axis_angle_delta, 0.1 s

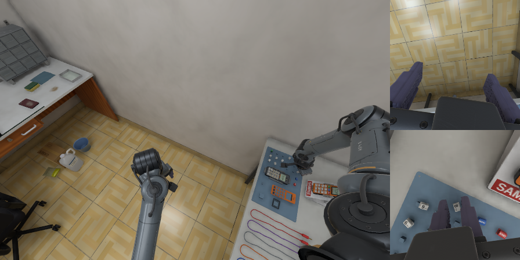R 58 -733 842, -24 -40 -89, -82 57 -4, 20. L 456 -81 1074, 0 0 -100, 0 -100 0, 94. Base. Camera 213 -49 1729, 43 -39 -82, -68 -74 0

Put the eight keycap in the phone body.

right position: -0.2 0.0 0.1; rotation: 0.09 -0.31 -0.95 9.0
left position: 0.0 0.0 0.0
base: 0.0 0.0 0.0
